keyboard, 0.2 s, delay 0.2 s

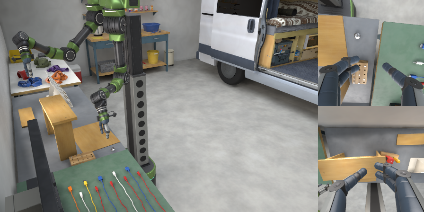R -860 534 1616, 0 100 0, -57 0 82, 17, tips 0 -18 146, 12 16 147, -12 17 147. L -345 849 1378, 0 100 0, 48 0 -88, 52, tips 0 35 145, 12 -34 146, -12 -34 147. Base. Camera 1045, 0 43 90, 100 1 0

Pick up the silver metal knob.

R> a1 L> a1 w1 B -24 -28 0.0
